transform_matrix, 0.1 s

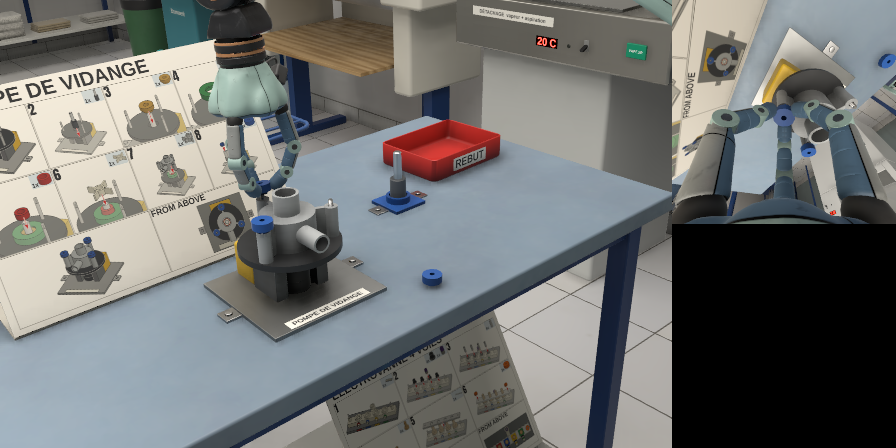R 534 279 134, -9 1 -100, -100 0 9, 20, tips 0 -18 146, 16 9 146, -15 9 147. Base. Camera -247 751 514, 72 -54 -44, -62 -78 -5
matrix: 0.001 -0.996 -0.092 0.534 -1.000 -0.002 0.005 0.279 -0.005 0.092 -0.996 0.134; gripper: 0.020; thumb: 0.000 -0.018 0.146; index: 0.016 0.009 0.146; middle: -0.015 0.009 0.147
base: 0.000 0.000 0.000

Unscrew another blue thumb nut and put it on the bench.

matrix: 0.182 -0.979 -0.089 0.534 -0.983 -0.183 0.005 0.279 -0.021 0.086 -0.996 0.134; gripper: 0.005; thumb: 0.000 -0.010 0.143; index: 0.004 0.002 0.140; middle: -0.003 0.002 0.141
